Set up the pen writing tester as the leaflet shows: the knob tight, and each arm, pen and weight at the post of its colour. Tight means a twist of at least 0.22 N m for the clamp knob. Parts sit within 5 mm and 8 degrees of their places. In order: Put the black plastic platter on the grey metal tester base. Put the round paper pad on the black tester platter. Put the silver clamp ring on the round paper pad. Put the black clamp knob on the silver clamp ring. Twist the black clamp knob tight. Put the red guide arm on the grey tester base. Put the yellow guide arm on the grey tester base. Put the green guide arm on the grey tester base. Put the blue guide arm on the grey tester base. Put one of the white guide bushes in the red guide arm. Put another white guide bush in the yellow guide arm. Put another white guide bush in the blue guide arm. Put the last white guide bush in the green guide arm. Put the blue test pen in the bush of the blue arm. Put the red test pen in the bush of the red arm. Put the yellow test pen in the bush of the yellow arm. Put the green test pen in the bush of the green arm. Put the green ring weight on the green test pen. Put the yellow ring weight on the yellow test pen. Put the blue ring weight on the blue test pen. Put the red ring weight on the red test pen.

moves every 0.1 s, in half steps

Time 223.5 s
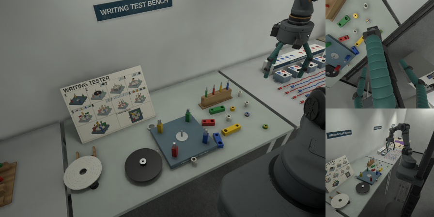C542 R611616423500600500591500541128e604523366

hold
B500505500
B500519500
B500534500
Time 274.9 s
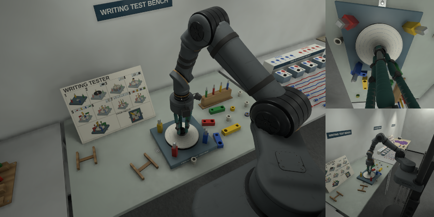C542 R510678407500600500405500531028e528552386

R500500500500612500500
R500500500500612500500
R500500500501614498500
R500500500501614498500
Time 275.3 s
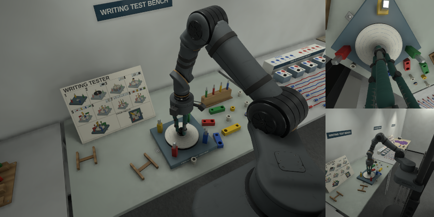C542 R510678407500600500469500595028e527551386

R500500500500612500500
R500500500500612500500
R500500500499612497500
R500500500498614499500
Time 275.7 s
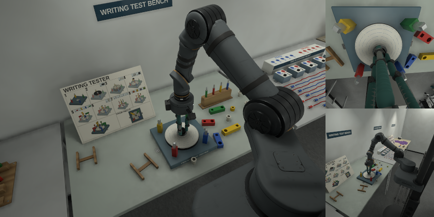C542 R510678407500600500550500587028e526551387

R500500500500614500500
R500500500501612498500
R500500500500612500500e499502502
R500500500500612500500
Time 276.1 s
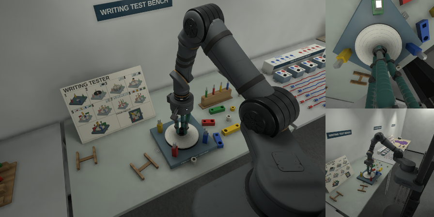C542 R510678407500600500598500521028e525550388

R500500500500612500500
R500500500498614499500
R500500500498614499500
R500500500501612498500
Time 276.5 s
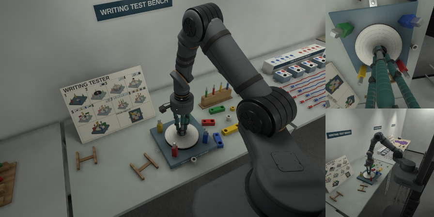C542 R510678408500600500581500442028e524550388

R500500500501612498500
R500500500498614499500
R500500500498612499500
R498500499500612500500
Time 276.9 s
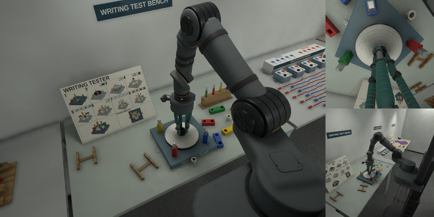C542 R510678408500600500521500402028e522549389

R498500499500610500500
R498500499498600499510
R500500500498562499509
R500500500500522500500
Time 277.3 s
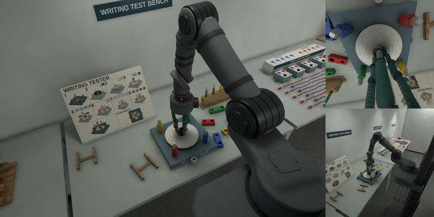C542 R510678408500600499447499415035e521549390

hold
R501500498500492500500
R500500500500454500500
R500500500500412500500
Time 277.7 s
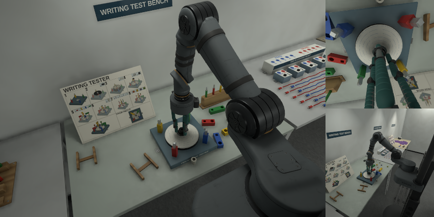C542 R510678407499600500457499409037e521549389

R500500500500390500500
R500500500500388500500e510506495
R500500500500388500500
R502500501499388502500
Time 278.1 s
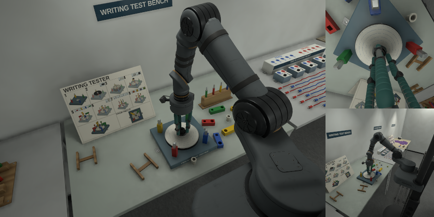C542 R510678407500600500537500407037e523550389

R500500500499388502500
R500500500500388500500
R500500500500388500500
R500500500499388502500
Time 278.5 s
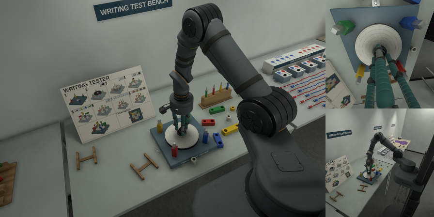C542 R510678407500600500590500456037e524550388

R500500500499388502500
R500500500500388500500
R500500500500388500500
R500500500500388500500
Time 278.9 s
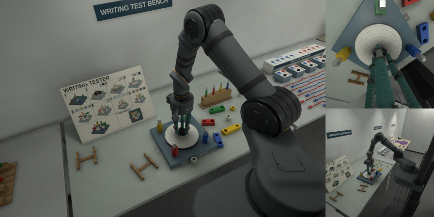C542 R510678407500600500589500546037e525551387

R500500500500388500500
R500500500498388499500
R500500500498388499500
R500500500499388502500
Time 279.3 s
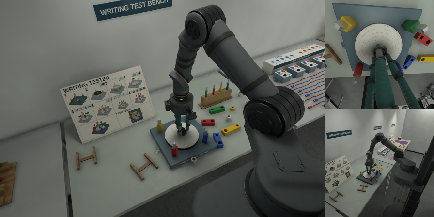C542 R510678407501600500536500593037e526551387

R499500502499388502500
R499500502500388500500
R500500500500388500500
R501500498500388500500
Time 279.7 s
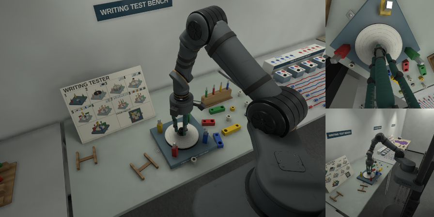C542 R510678408500600500446500584037e527552386

R500500500500388500500
R502500501499388502500
R500500500499388502500
R500500500500396500500
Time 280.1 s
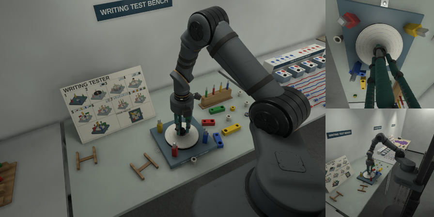C542 R510678407500600500404500527037e528552386

R499500502500434500500
R500500500500476500500
R500500500
R500500500500500500485
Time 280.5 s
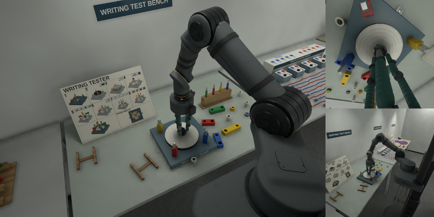C542 R510678408500600500401500488037e528552386

hold
hold
hold
hold
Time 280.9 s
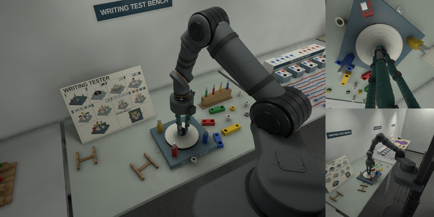C542 R510678407500600500401500487028e528552386

hold
R500500500500500500492
hold
hold
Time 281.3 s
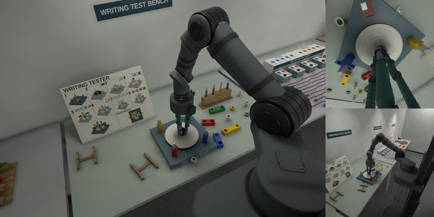C542 R510678407500600500401500488028e528552386

hold
hold
R500500500500546500500
R500500500500592500500e503500499
R500500500500612500500
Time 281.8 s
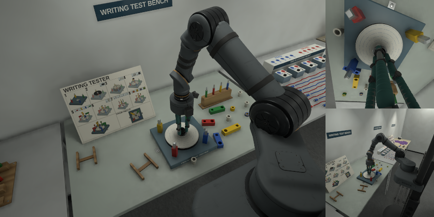C542 R510678407500600500402500520028e528552386

R500500500501612498500
R500500500501612498500
R500500500500612500500
R500500500500612500500
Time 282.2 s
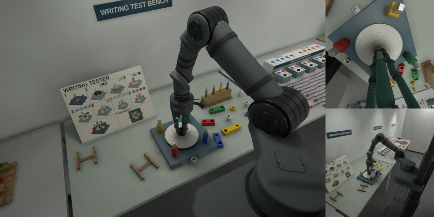C542 R510678407500600500449500586028e527552386

R500500500501614498500
R500500500501614498500
R500500500500612500500
R500500500500612500500
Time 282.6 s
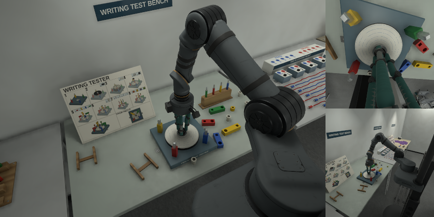C542 R510679407500600500530500595028e526551387

R500500500498612499500
R500500500498614499500
R500500500499614497500e497502501
R500500500498612499500
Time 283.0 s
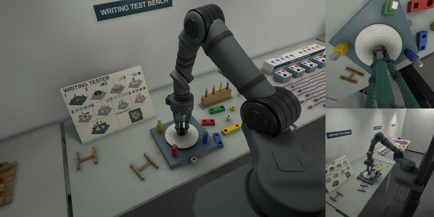C542 R510679407500600500591500542028e525551388

R500500500500612500500
R500500500500612500500
R500500500500614500500
R500500500498614499500
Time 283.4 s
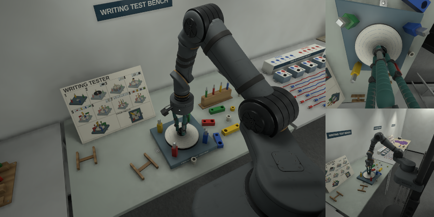C542 R510679407500600500592500461028e524550388

R500500500499612497500
R500500500499612497500
R500500500500612500500
R500500500500612500500
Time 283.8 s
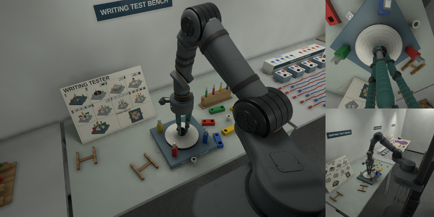C542 R510679408500600500533500406027e523550389

R498500499500612500500
R498500499500612500500
R498500499500606500510
R498500499498566499509
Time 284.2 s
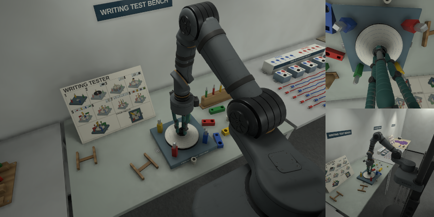C542 R510679408499600500454500411029e521549390

R500500500498524499500
hold
R500500500500492500500
R498500499500452500500
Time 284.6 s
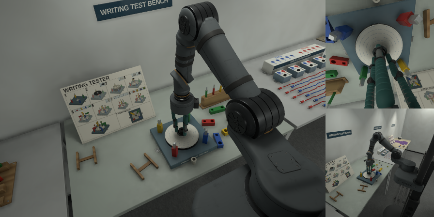C542 R510679408500600499445499416037e521549390

R500500500502412501500
R502500501502392501500
R502500501500388500500e513502494
R500500500500388500500
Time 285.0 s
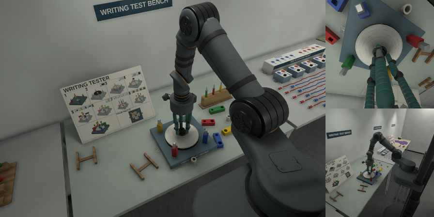C542 R510679408500600500506500400037e522550389

R500500500499388502500
R500500500499388502500
R500500500500388500500
R500500500500388500500
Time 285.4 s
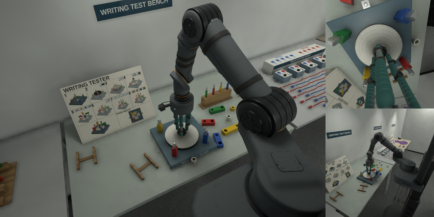C542 R510679408500600500584500446037e524550388

R500500500500388500500
R500500500500388500500
R500500500498388499500
R500500500498388499500
